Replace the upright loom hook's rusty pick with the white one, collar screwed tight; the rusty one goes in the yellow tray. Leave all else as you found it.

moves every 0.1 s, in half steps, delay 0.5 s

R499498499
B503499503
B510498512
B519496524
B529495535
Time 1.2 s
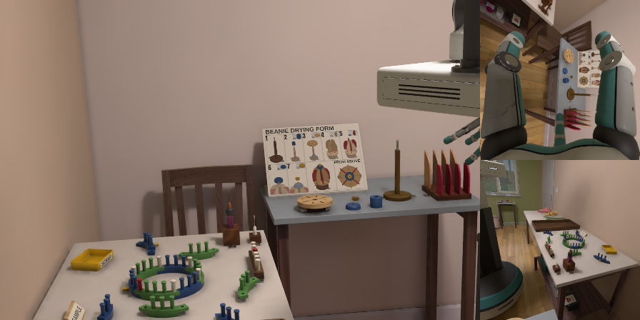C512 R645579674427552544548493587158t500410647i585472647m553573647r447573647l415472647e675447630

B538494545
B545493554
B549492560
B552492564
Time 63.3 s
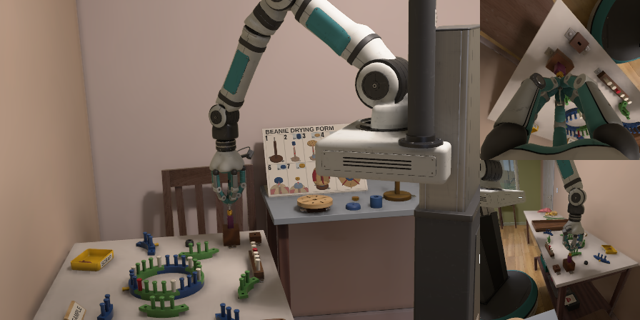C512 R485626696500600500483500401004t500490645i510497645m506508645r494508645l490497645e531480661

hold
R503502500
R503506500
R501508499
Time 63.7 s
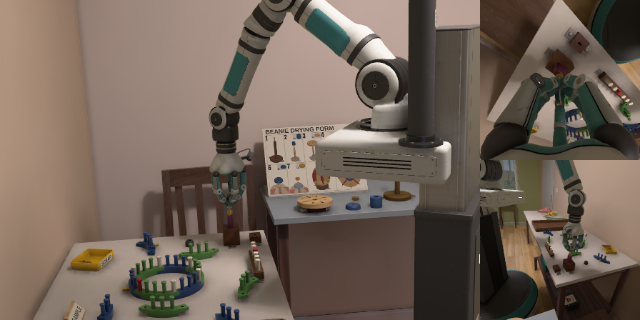C512 R485627696500600500483500401004t500489645i510497645m506508645r494508645l490497645e531480661

R501506499t500508495i489503493m494490493r507491493l511504493
Rt500503499i496501498m498497498r502497498l504501498
Rt500499500i501500500m500501500r500501500l499500500
hold
Rm500500499r500500499
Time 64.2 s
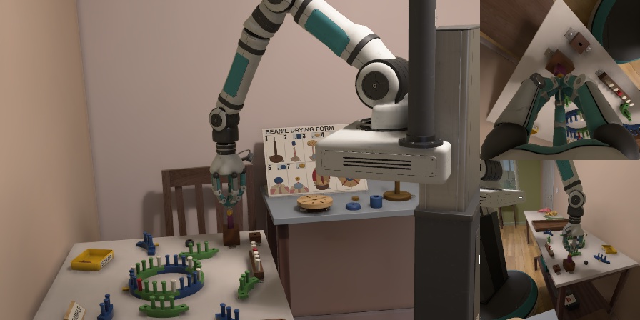C512 R485628696500600500483500401004t500489645i510497645m506508645r494508645l490497645e530481662

R501500501t500499499i501500499m501500499r500500499l499500499
Rt500497500i503499500m502502500r498502500l497499500
Rt500492500i508497500m505506500r495507500l492497500
Rt500489501i510496501m506509501r493509501l490497501
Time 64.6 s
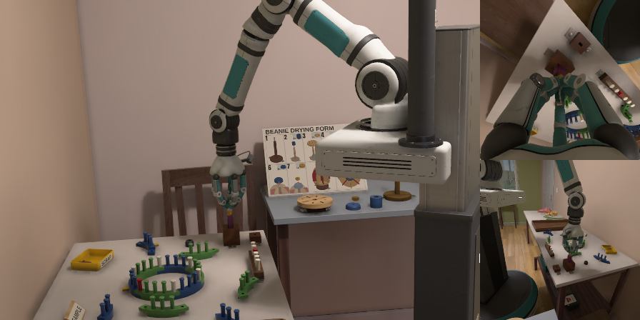C512 R485629696500600500483500401007t500488646i511496646m507510646r493509646l489496645e530481662

Rt500489501i511496501m507509501r493510501l489497501
Rm505507501
hold
hold
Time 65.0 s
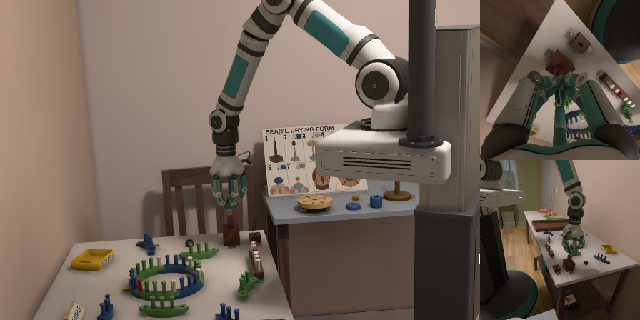C512 R485629696500600500483500401014t500484645i515495645m509512645r491512645l486495645e530481662

hold
hold
hold
R501488499500496500500
